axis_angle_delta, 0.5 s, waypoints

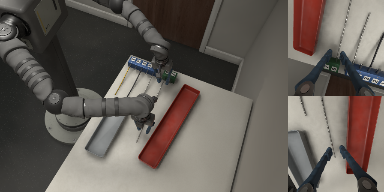R 680 -326 883, 4 6 -100, 99 -13 3, 27. L 705 -27 890, 16 -1 -99, -98 10 -16, 28. Camera 782 -810 1998, -12 51 -85, 96 27 3

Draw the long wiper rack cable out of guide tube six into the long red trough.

right position: -1.5 -2.0 -2.6; rotation: -0.75 0.52 0.41 4.8
left position: 0.0 0.0 0.0
